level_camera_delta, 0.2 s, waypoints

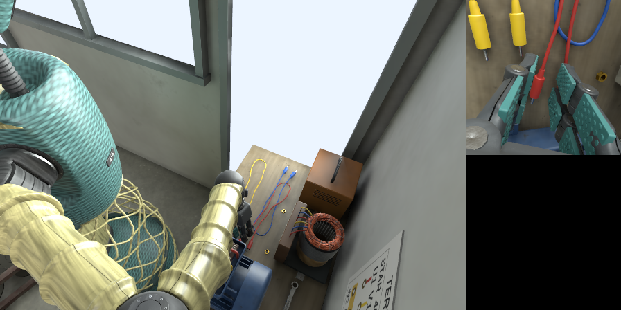R 50 893 410, 20 96 -18, 75 -27 -60, 25. Camera 1709, 1 76 64, 100 -2 0

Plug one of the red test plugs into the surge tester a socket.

R500509500500500500500
